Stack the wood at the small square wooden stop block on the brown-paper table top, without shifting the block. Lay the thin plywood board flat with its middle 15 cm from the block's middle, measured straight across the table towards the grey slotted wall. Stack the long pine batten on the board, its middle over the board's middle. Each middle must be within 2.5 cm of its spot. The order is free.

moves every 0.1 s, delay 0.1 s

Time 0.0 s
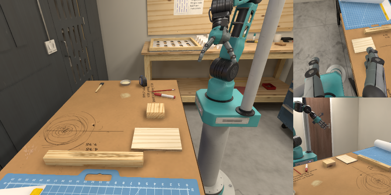C528 R566547415482577439402492519106t500436622i519562623m500562623r481562623

hold
Rt500497499i500503499m500503499r500503499
Rt500489494i500512494m500512494r500512494
Rt500479485i500522486m500522486r500522486
Rt500475479i500527480m500527480r500527480
Rt500478481i500522482m500522482r500522482
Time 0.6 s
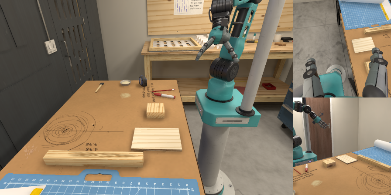C528 R566547415482577439402492519106t500425616i519576616m500576616r481576616

hold
hold
hold
R499501499t500499499i500500499m500500499r500500499
R494508497500502499500t500504504i500496504m500496504r500496504
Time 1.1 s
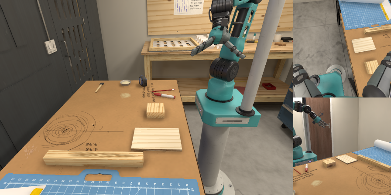C528 R566547415482577439402492519106t500407600i519593601m500593601r481593601

R489516494501504498500i500495505m500495505r500495505
R485522491502509497500t500504504
R483524489504514496500t500501501
R483524489504516495500
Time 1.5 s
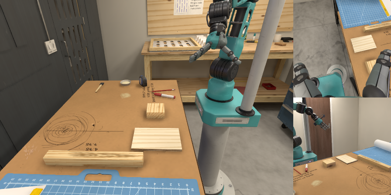C528 R562553412480579442404494526106t500411604i519586609m500586609r481586609

R483523489504517494500t500501501
R484523490504518494500t500499500i500507493m500507493r500507493
R484523490504518494500t500507507i500503497m500503497r500503497
R484522490504517494500t500501501i500505495m500505495r500505495
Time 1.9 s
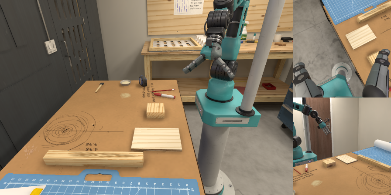C528 R555563407474584452413500549106t500412604i519585609m500585609r481585609

R483523489504517494500i500501499m500501499r500501499
R483523490504517494500
R483523490504517494500t500499499
R483522490504517494500t500500499
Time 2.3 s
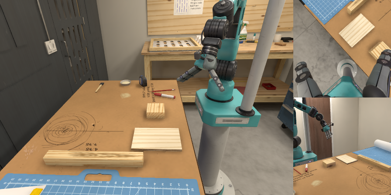C528 R547573403471589465428504569106t500414606i519587608m500587608r481587608

R484523489504517494500
R484523490504517494500t500502502i500503497m500503497r500503497
R484524490504517494500t500513509i500497502m500497502r500497502
R484524490504517495500t500499500i500503497m500503497r500503497
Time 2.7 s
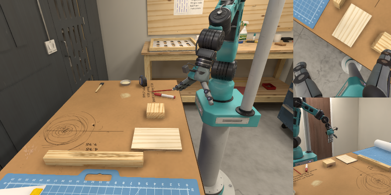C528 R540583399472593478448505585106t500414606i519587607m500587607r481587607

R484524490504517495500t500498498i500499500m500499500r500499500
R485524491504517494500i500499500m500499500r500499500
R485525491504517494500
R486525491504517494500
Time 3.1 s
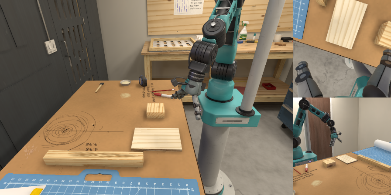C528 R534593395477597490472503596106t500415607i519587607m500587607r481587607

R486526491504517494500
R486531492503515495500i500501499m500501499r500501499
R485535492503511496500
R487535492502506497500
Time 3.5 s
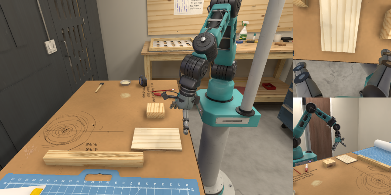C528 R528605391484599500496499600106t500414606i519585609m500585609r481585609

R490532493500502499500
R493526496
R495519498
R497510499
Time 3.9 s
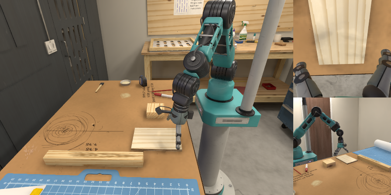C528 R523619388486599503501498600106t500414606i519585609m500585609r481585609

hold
hold
hold
R500504500
R500508500
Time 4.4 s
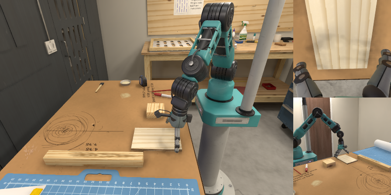C528 R523621388486599502501498600106t500414606i519585609m500585609r481585609

R500509500
R500508500
hold
hold
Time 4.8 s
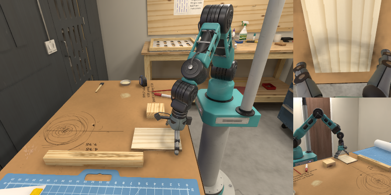C528 R523624388486599502501498600106t500414606i519585609m500585609r481585609

hold
Rt500502501i500496502m500496502r500496502
Rt500505504i500492505m500492505r500492505
Rt500508507i500490507m500490507r500490507
Rt500510509i500495504m500495504r500495504
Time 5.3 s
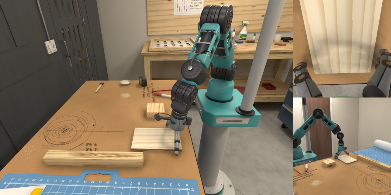C528 R523625388486599502501498600106t500415607i519581611m500581611r481581611

Rt500510508i500495504m500495504r500495504
Rt500505503i500495503m500495503r500495503
Rt500506504
R500501500t500511506i500496503m500496503r500495503
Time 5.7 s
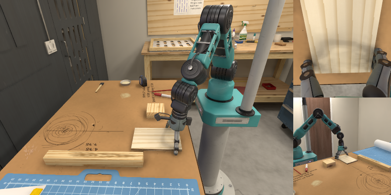C528 R523625388486599502501498600106t500423614i519575616m500575616r481575616

Rt500518509i500493504m500493504r500492504
Rt500524510i500489505m500490505r500489505
Rm500489504
Ri500489505m500489505
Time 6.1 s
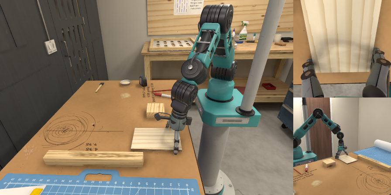C528 R523624388486599502501498600106t500428617i519571618m500571618r481571618

Rr500491504
hold
Ri500489505
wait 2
R494503503
R487503506
R478503509
R471503512
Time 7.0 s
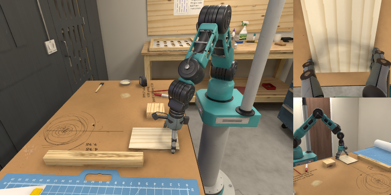C528 R519624389486599502501498600106t500428617i519571618m500571618r481570618

R463503515
R457503517
R454503518
R455503519
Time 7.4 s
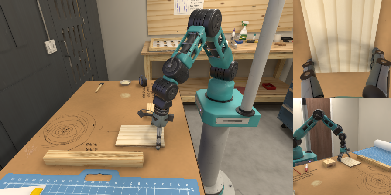C528 R504624395486599502501498600106t500428617i519571618m500571618r481570618

R459503517t500519508i500488505m500489505
R464503516
R470503513
R476503511
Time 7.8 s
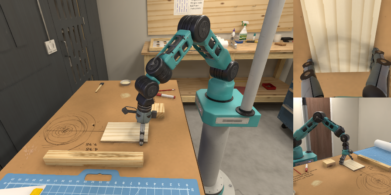C528 R488624401486599502501498600106t500428617i519571618m500571618r481570618

R482503508
R487503507
R493503504
R497503502
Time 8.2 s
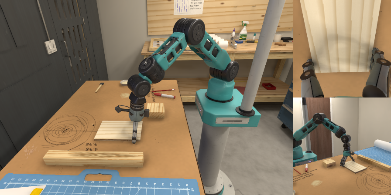C528 R481624404486599502501498600106t500427616i519571618m500570619r481570618

hold
hold
R499503507
R500503513
R501503522
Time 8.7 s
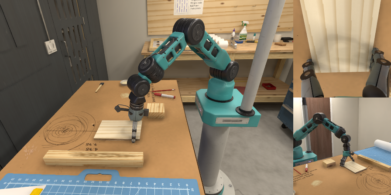C528 R481624406486599502501498600106t500427616i519570618m500570619r481570618

R503503528
R503503533r500493503
R503503534
R503503535
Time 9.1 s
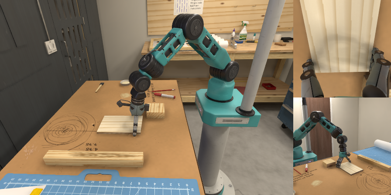C528 R481624417486599502501498600106t500427616i519570618m500570619r481569618

R504503535
R505503534
R505503533
R505503529
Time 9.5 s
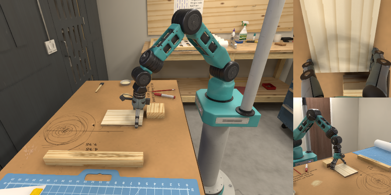C528 R483624429486599502501498600106t500427616i519570618m500570619r481569618

R505503524
R504503518
R503503514
R501503508
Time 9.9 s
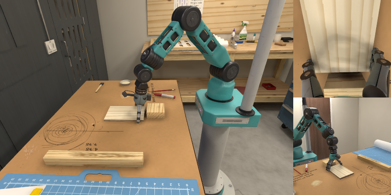C528 R484624440486599502501498600106t500427616i519570618m500570619r481569618

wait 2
Rt500514507i500492504m500492504r500496503
R500502502t500505503i500497502m500497502r500499501
R500500501t500499500i500501500m500501500r500500499
R500497501i500501499m500501499r500500499
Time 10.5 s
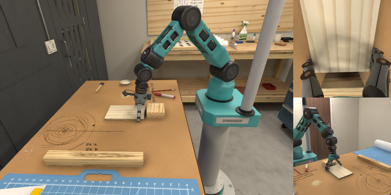C528 R484624441486599503501498600106t500426616i519571618m500570619r481570618

R500489500t500500499i500501499m500501499r500501499
R500479500t500500499i500501499m500501499r500502499
R500466499t500497497i500505497m500505496r500505497
R498458497500500501500t500501501i500499501m500498501r500503499
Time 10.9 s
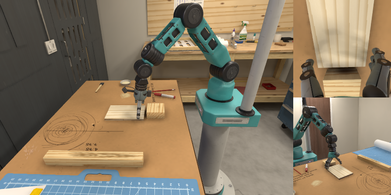C528 R484618441486599503501497600106t500426615i519572617m500572618r481571617

R495458489499501504500t500505504i500495503m500494504r500498502
R491464479499501508500t500510507i500490506m500489507r500493505
R486475467499501511500t500511507i500488506m500489506r500489507
R482487457499501512500t500512505i500488504m500488503r500489505
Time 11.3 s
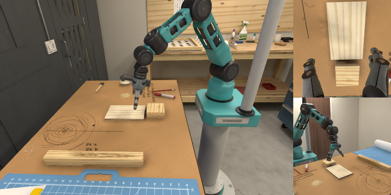C528 R482603436480598502502499600106t500428617i519569619m500568620r481571618

R480497452499501513500t500513502i500489502m500488501r500489503
R479501450498501513500t500511501i500490500m500489500r500489501
R478502449498502514500t500505500i500490500m500490500r500490501
R478502449498502514500i500490500m500491500r500490500
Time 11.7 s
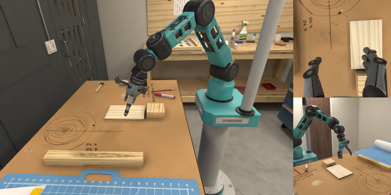C528 R474599417463593500504501600096t500442622i519555623m500554623r481558623

R479502449498501514500t500504500i500495500m500496500r500490500
R478502450498501514500t500507500i500495500m500496500r500495500
R478503450499501514500t500510500r500495500
R479505450499501513500t500503500i500498500r500498500
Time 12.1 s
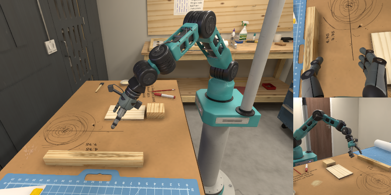C528 R464600392443582498506506600084t500447622i519546623m500546623r481547623

R479507450499501512500t500507501i500494500m500494500r500493500
R479509453499501510500t500499499i500499500m500499500r500499500
R481512459499501506500t500503499
R484513466t500505500i500499500m500499500r500499500
